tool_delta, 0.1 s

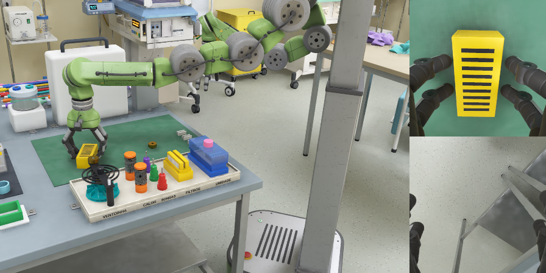R 30 583 1776, 0 100 0, -34 0 -94, 126, tips 18 -74 147, 18 74 147, -18 74 147, -18 -74 147. L -343 621 1172, -1 100 0, -100 -1 -3, 56, tips 19 36 146, 18 -36 147, -18 -36 147, -18 36 147. Base. Camera 650, 1 43 90, 100 -3 0

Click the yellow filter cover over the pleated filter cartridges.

R500500500500500500500 L500500500500500500499t500499500i500501500m500502500r500498500 B500500500
